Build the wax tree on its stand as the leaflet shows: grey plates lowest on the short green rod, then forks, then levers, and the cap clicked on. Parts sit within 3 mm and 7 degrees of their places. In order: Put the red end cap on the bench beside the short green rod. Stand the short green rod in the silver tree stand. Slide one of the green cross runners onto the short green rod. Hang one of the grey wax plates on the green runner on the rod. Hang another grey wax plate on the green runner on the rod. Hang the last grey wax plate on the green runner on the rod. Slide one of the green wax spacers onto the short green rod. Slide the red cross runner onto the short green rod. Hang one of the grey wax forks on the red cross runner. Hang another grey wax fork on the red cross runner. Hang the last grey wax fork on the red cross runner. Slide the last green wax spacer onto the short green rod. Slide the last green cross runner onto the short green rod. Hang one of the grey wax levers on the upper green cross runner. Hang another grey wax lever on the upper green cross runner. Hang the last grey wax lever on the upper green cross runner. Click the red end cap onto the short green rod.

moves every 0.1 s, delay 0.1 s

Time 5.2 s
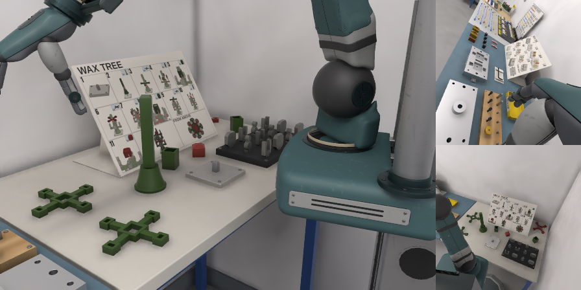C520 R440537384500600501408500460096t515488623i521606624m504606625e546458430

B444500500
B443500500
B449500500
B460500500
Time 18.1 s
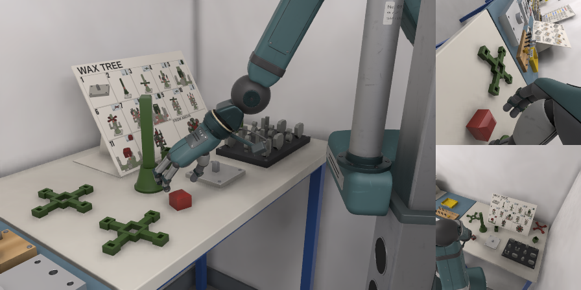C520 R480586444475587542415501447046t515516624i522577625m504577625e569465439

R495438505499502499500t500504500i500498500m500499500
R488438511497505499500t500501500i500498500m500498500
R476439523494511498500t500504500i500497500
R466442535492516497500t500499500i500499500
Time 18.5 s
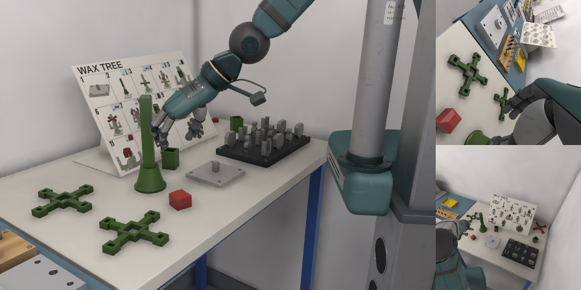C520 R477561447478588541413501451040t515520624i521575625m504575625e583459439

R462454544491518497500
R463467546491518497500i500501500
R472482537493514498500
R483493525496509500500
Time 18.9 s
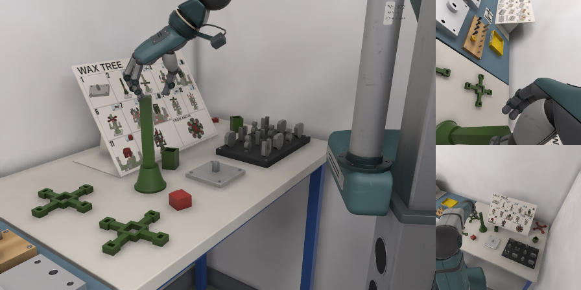C520 R464544461491594534404501472040t515520624i521574625m504575625e577461442

R493499513498504501500
hold
R501500501500500500500
R501500500
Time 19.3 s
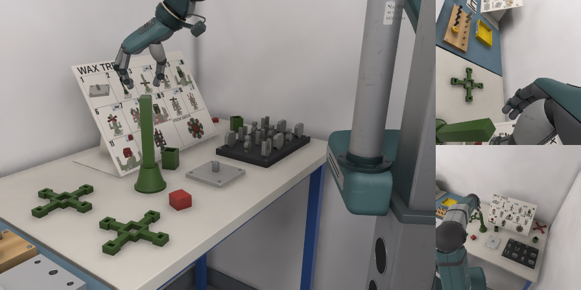C520 R460543467494595531402500480040t515519624i521574625m504575625e573463444

hold
hold
R500501501497504500500
R500501501494507500500
R501503501493508499500
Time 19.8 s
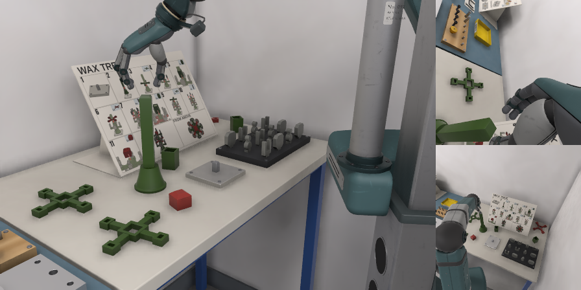C520 R460543467495596527401500485040t515519624i521574625m504575625e572464445

R501506501494507499500
R500512501496505500500
R500518501
R500520500
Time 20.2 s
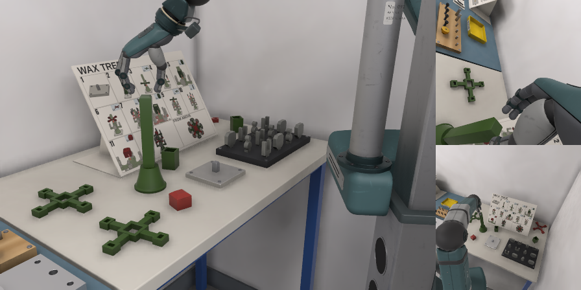C520 R460547467498598522400500492040t515519624i521574625m504575625e571464445

R500517500
R501514500
R501512500
R501509500
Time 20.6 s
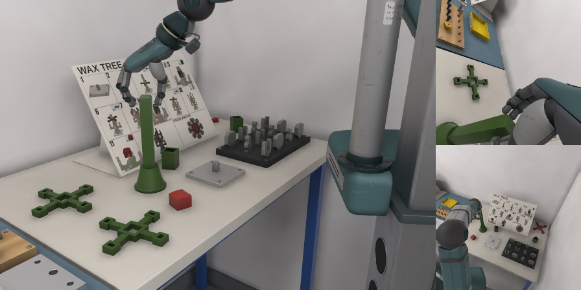C520 R460554467498598522400500492040t515519624i521574625m504575625e569465446

R500505500
hold
hold
Rt500505500i500495500m500496500
hold
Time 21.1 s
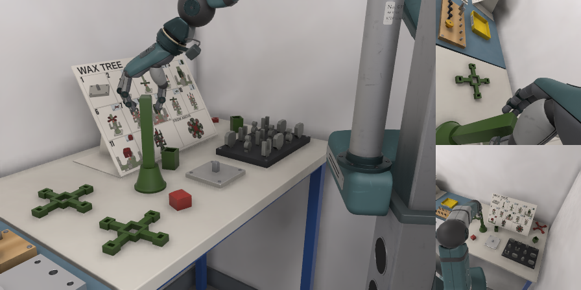C520 R460556468498598522400500492040t515519624i521574625m504575625e568466446

Rt500505500i500495500m500495500
Rt500505500i500494500m500496500
Rt500504500i500495500m500496500
Rt500504500i500494500m500496500
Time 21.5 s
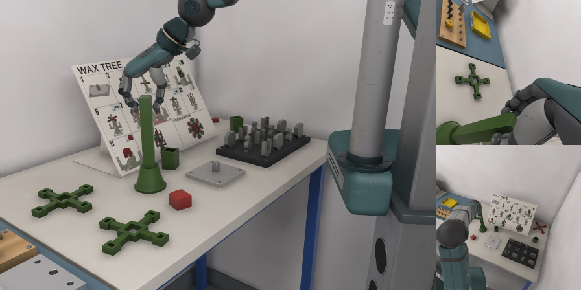C520 R460555467498598522400500492027t515526625i521567626m504569625e568466446

R500500500t500500499i500494500m500496500
Ri500499500m500496501
Rm500495500
Rt500500501m500495500
Rt500502500i500495499m500499499
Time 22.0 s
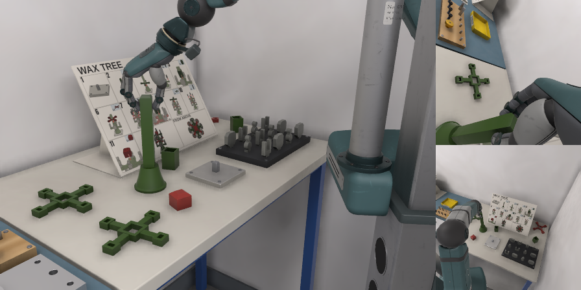C520 R460555467498598522400500492024t515525624i521564626m504564626e568466446

Rt501506499i500493499
hold
R500500500499501500500t501507499m500498500
R500500501496505500500
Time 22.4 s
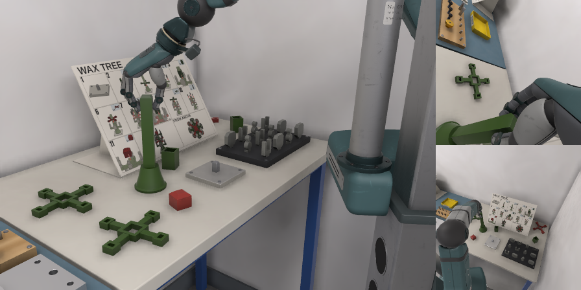C520 R460556467498598522400500493023t515525624i522563626m504564625e568466446

R500499502493509500500
R500499502490513500500m500498499
R500499502489516501500
R500499502488517502500
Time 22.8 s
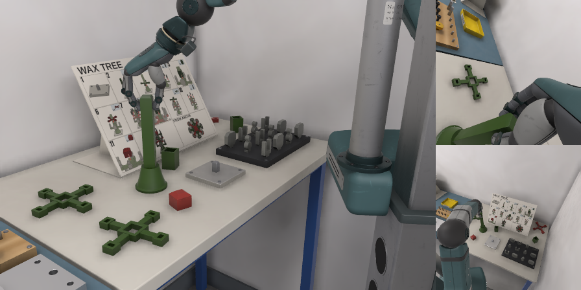C520 R460555468500599513400500504022t515525625i522562626m504563626e567466446

R500500503487518502500
R501500503487518503500
R501500502488517504500
R502499502490515504500
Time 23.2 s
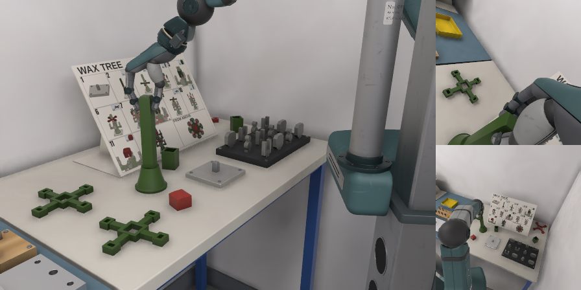C520 R460555468497600493405500533022t515525625i522562626m504563625e568466447

R501499502492512504500
R500500501495507503500
hold
hold
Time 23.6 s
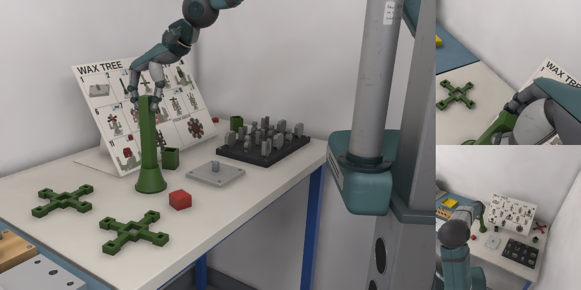C520 R460555468491598484411500546022t515525625i522562626m504563625e569466447

Rt501510498i499494498
Rt502519494i499488495m500495498
Rt503529489i498481492m500491496
Rt504532488i499479491m500490496
R501499500m501490496
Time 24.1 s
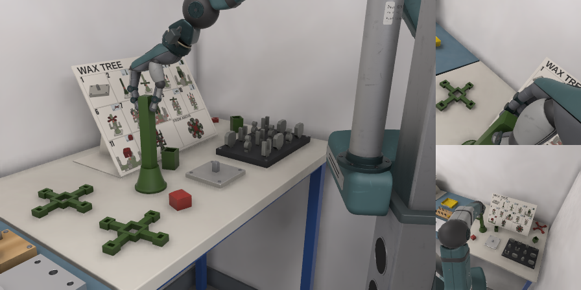C520 R460556468491598484411499546020t515527624i521562625m504563625e569466447

hold
hold
R500499500
hold
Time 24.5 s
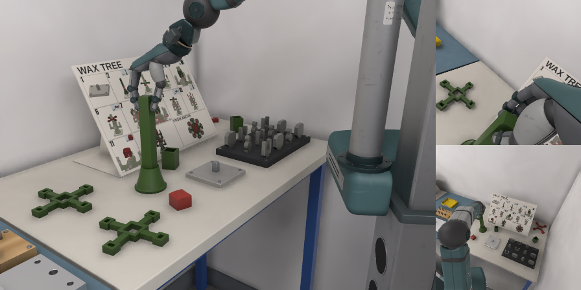C520 R460555468491598484411500546020t515527624i524561625m505563625e569466447

R500498500
hold
R500499500500500500500
hold
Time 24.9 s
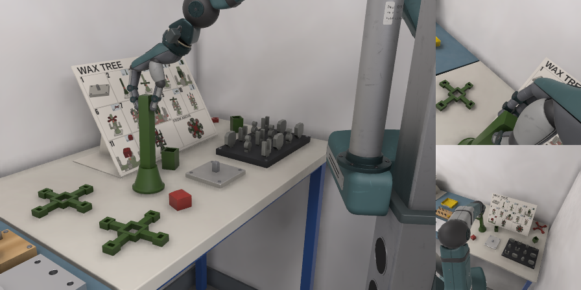C520 R460555468491598484411500546020t515527624i524561625m505563625e569466447

hold
R501496499
R501492499t505531488i496479491
R501485500
R503479502500501500500
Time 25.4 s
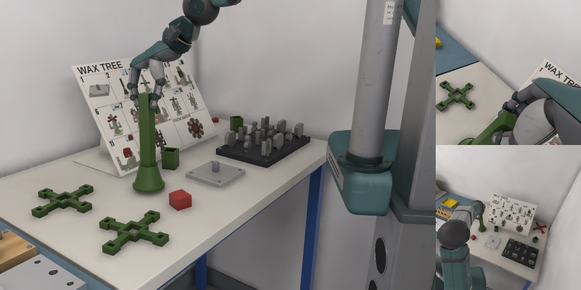C520 R460552468492598484411500546020t515527624i524561625m505563625e570465447

R511471506500502500500
R521467511500503500500
R535472518500505500500
R546482523500507500500
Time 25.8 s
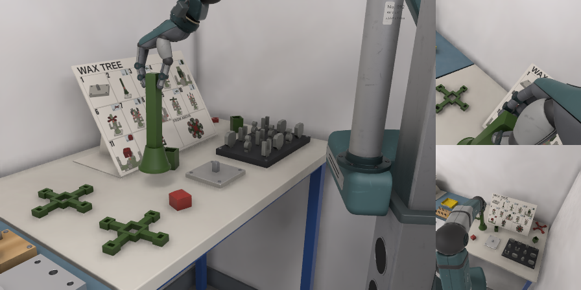C520 R468541473490598485413499550020t515527624i524561625m505563625e580460446

R552492523500508499500t506532488
R554497522500508499500
R551499519500508499500
R545500516500507499500
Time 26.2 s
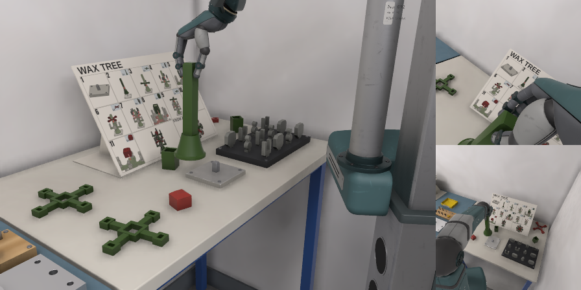C520 R486539480489598485419499558020t516527624i524561625m505563625e592457444

R533501511500505499500
R521502507500503499500
R510505504
R503507502
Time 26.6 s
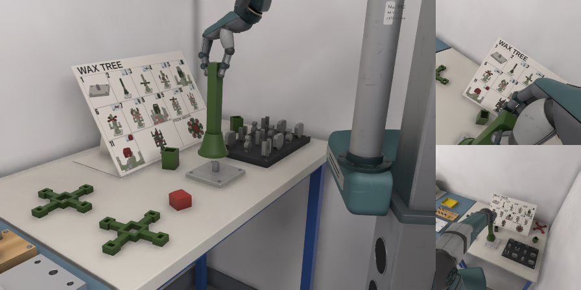C520 R498540484488598486423500563020t516527624i524561625m505563625e603455440

R501507501
R500505501
hold
hold
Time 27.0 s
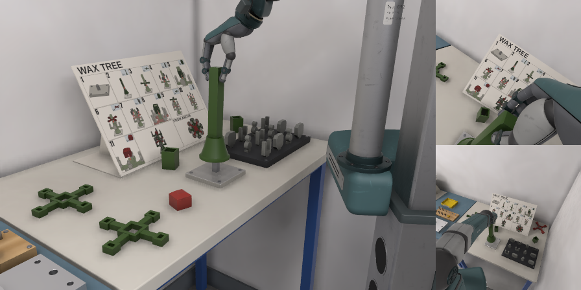C520 R498542485489598486423500563020t516527624i524561625m505563625e602455441

R501500500
hold
hold
R500500502
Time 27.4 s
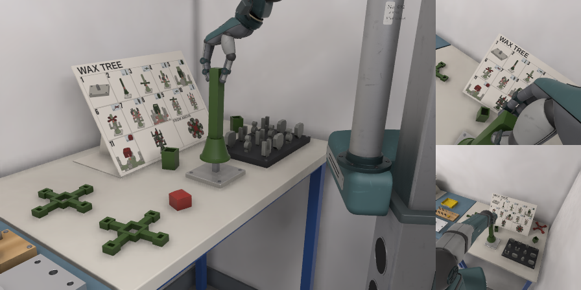C520 R499543485489598486423500563020t516527624i524561625m505563625e602455441

R500501504501500500500
R501502505
R501503503501500499500
R501504501
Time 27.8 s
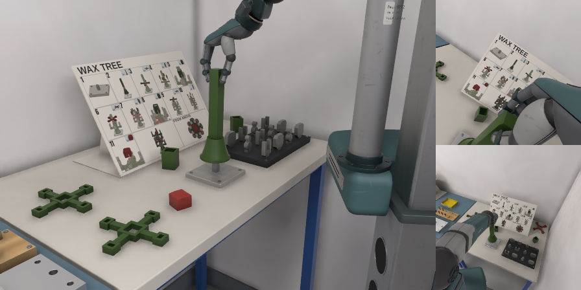C520 R499544486489599487423500563020t516527624i524561625m505563625e601456441

R500504500
R500505500500500500500
R500505500
R500505500
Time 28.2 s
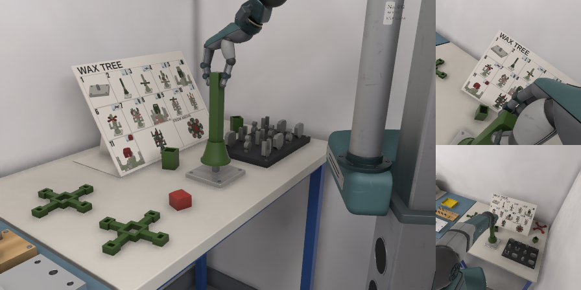C520 R499546486490599487422500563020t516527624i524561625m505563625e600456442

R500505500t506532487i496478491m500491497
R500505499
R500505499
R500505499
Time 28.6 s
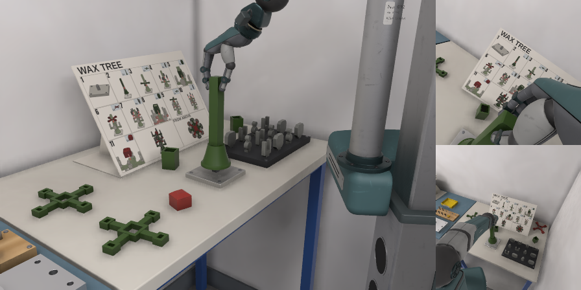C520 R499548486490599487422500563020t517527624i524561626m505563625e599456442

R500505499499501500500
R500505498
R500505498
R500505498
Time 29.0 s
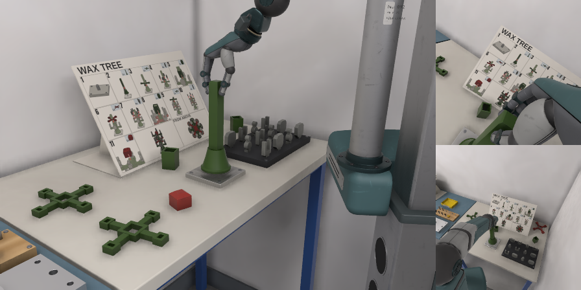C520 R499551486489599486423500564020t517527624i524561626m505563625e597456443

R500504499
R500503499499501500500
R500502499
hold
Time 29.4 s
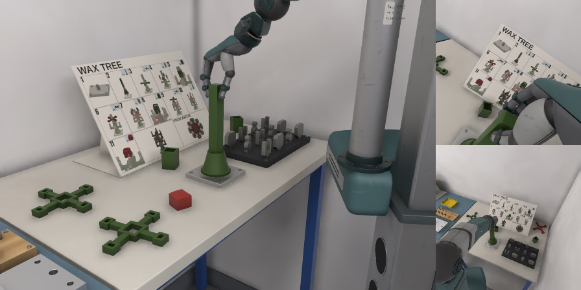C520 R498552486489598486423501564020t517527624i524561626m505563625e597456443

hold
R500500499500500500500t503520494i497486495m500494498
Rt500503499i499497499m500499499
Rt500498500i501502500m500502500
Rt500497500i501504500m500504500
Rt500494500i501510500m500508500
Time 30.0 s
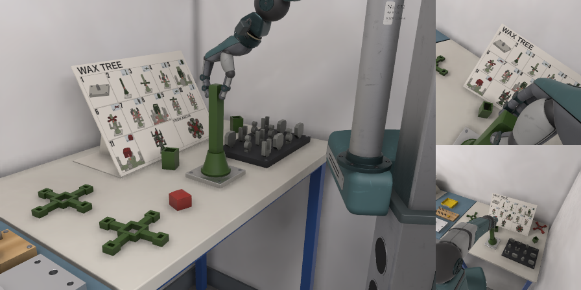C520 R498553485489598486423500564025t517524624i524564626m505565625e597456443

Rt499492500i500512499m500509500
R500500500t499496500i498508499m499506500
Rt499500500i498502500
R500499500i498499500
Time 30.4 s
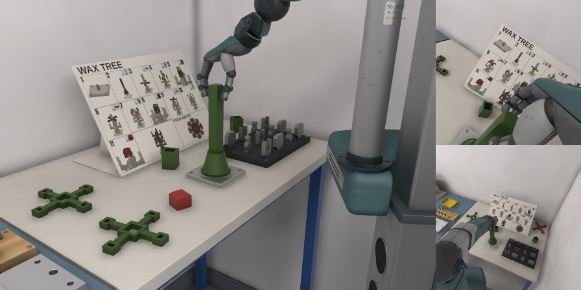C520 R498553485489598486423501564040t516519624i523574625m505573625e597456443

R500496500
R500491500
R500485500
R500484500
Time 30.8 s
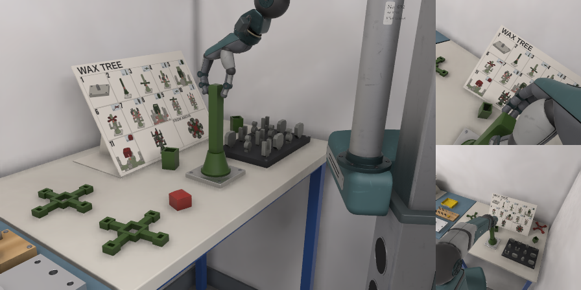C520 R498549485489598486423501564038t516520624i522573625m504573625e598456442

R500490500
hold
R500500500
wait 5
R500501500
hold
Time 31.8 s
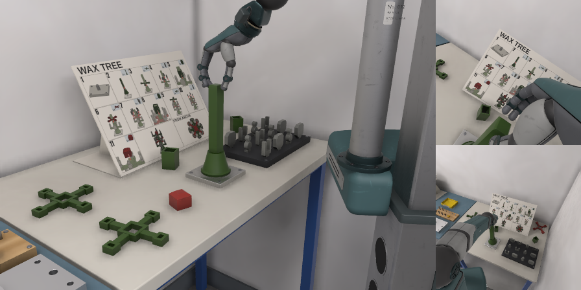C520 R498547485489598486423501564038t516520624i522573625m504573625e599456442

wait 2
Ri500501500
Rt500494501i499508502m500492496
Rt499483502i497519502m501478482
Rt500474500i495524500m502471462
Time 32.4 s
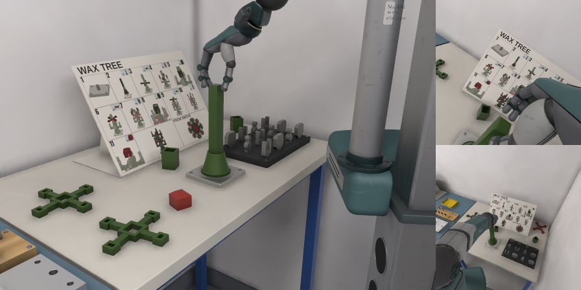C520 R498547485489598486423501564044t515514626i520582627m505563619e599456442

Rt500474497i495523496m501481461
Rm501493470
hold
Rm500500493
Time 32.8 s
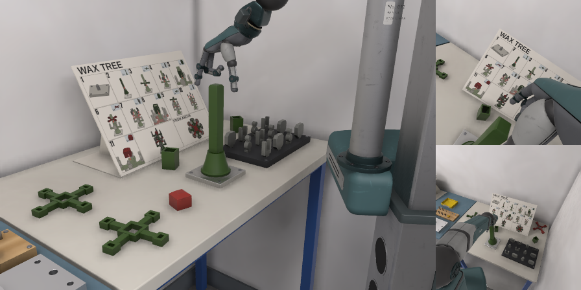C520 R498547485489598486423501564070t515489623i516604624m506544577e599456442

Ri500501500
hold
hold
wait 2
R494500499500499500500t500518502i500482502
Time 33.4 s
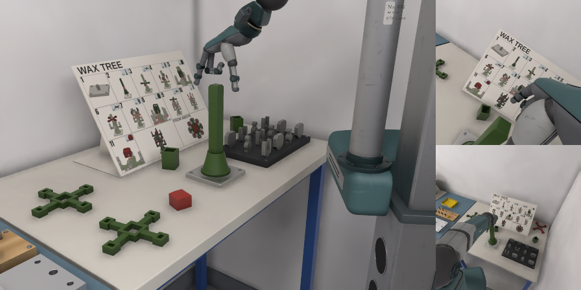C520 R498547485489598486423501564072t515488623i516606624m506544574e599456442

R486500499
R471500497499498501500t500516501i500485501
R458502495499498502500t500512500i500489500
R447510491498497502500t500513500i500489500
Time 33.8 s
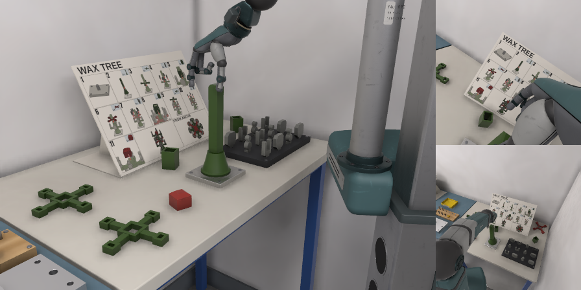C520 R487547484488598484422501562042t515507625i516586626m506544574e591457445

R441519488498496502500t500515500i500489500
R438532484498496503500i500488500
R438542480498496503500t500509500i500495500
R438549477497497503500t500502500i500494500
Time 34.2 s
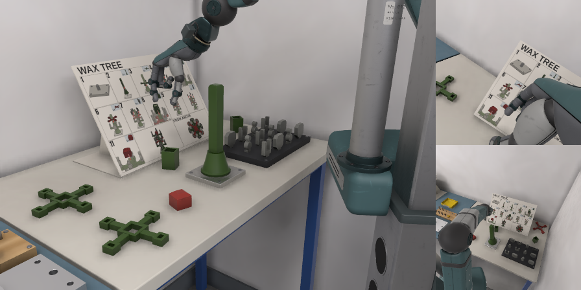C520 R466557479488597481419501558022t515521625i516573626m506544574e575463449

R438552475497497503500t500503500
R438553473498496503500t500502499i500494499
R440552470498496503500t501511497i501488497m500500497
R445548470498497503500t500501500i499499500m501500500
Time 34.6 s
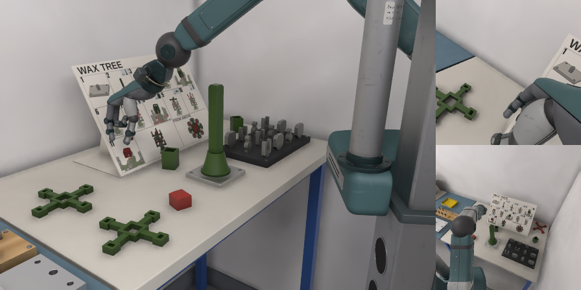C520 R440578469487596477416501554016t515525624i516568625m506544574e550480451

R452543472498498503500m500500501
R466531478498498503500
R479519486
R490507493i500501500
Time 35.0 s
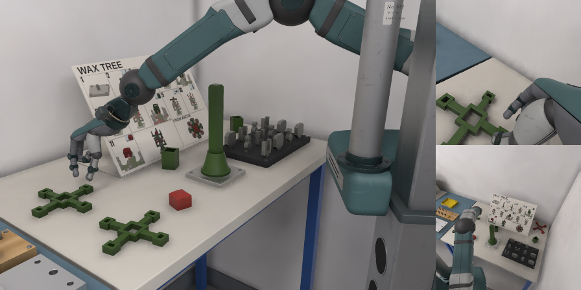C520 R423594458486595474414501551015t515526624i515568626m506544574e534500449

hold
hold
hold
R500500500
hold
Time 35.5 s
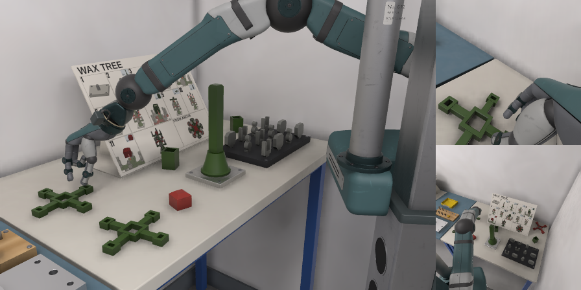C520 R421595457485595473414500551016t515525624i515568625m506544575e533503448

R500502500
R501504501
R501509501
R500514501
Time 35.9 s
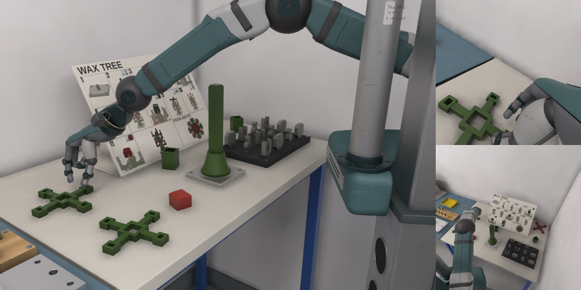C520 R421596457484595474414500551016t515525624i515568625m506544575e532503448

R500515500
R500511500
R501507500
R501504500t500505500i500495500
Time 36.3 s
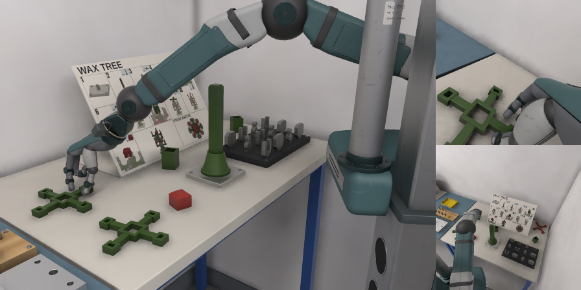C520 R421602457484595474414500551016t515525624i515568625m506544575e531507449

hold
R500500500t500505500i500495500
Rt500505500i500494500
Rt500504500i500494500
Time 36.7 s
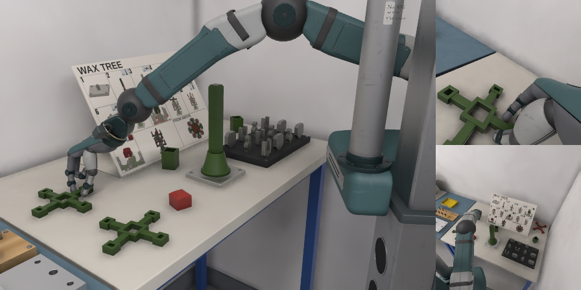C520 R421602457484595474414500551007t515531625i515563626m506544575e531507449

Rt500505500i501494500
Rt500505500i501494500
Rt500503499i501496499m500500499
R500500500501499500500t501505498i501494497m500500497
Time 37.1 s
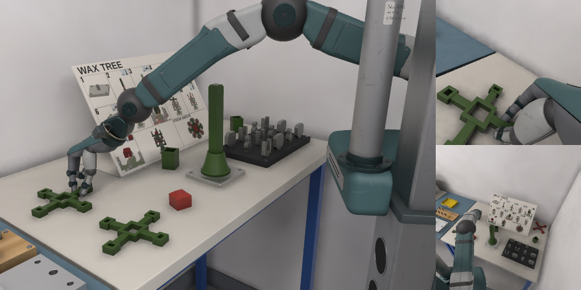C520 R421602457484595474414500551003t515533625i516559627m506544575e531507449

R498500500503496499500
R496499500506492497500t500509498i501492498m500500497
R495499500509488495500m500500497
R494499500511485495500
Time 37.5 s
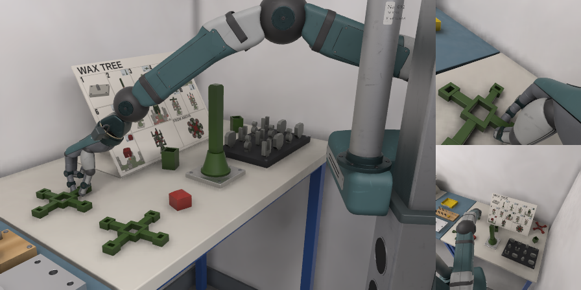C520 R420602458491598480409500541002t515534625i516559626m506544571e530509449

R493500500512483496500m500500497
R493500500512483496500
R493500499512483497500m500500497
R494500498511484498500
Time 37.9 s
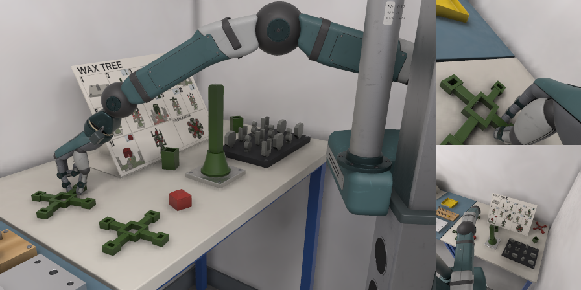C520 R418602458499600494402500521002t515534625i516558626m506544568e528513448

R495500498510486499500
R496500499508489499500t501506498i501494498
R498500499504494500500t500502500i500498500
R500500499501498500500t500499500i500501500m500500501
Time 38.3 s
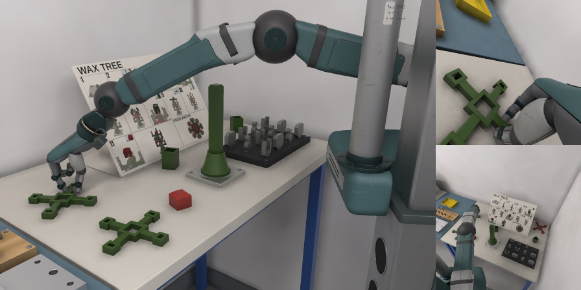C520 R416602458500600507400500503003t516533625i516558626m506544566e527517448

Rt500497500i500503500
R500500500t500495499i500505499
R500500500500500500500t500495499i499507499m500500502
Rt500498499i499505499m500500502
